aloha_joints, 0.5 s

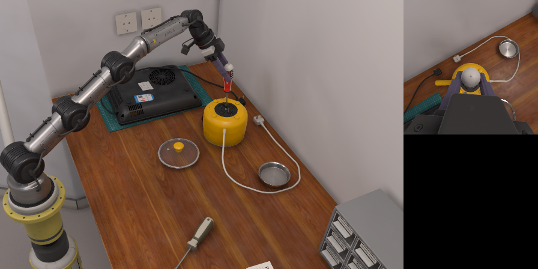R joints -19 65 -8 29 -25 73 58, 705 138 1029, 48 -27 -84, -58 -81 -7, 33. Camera 56 -957 1934, 33 65 -69, 90 -42 3
[-0.329, 1.129, -0.140, 0.499, -0.442, 1.270, 1.017, 0.41]

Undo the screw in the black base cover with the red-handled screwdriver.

[-0.330, 1.142, -0.147, 0.472, -0.437, 1.291, 1.007, 0.00]
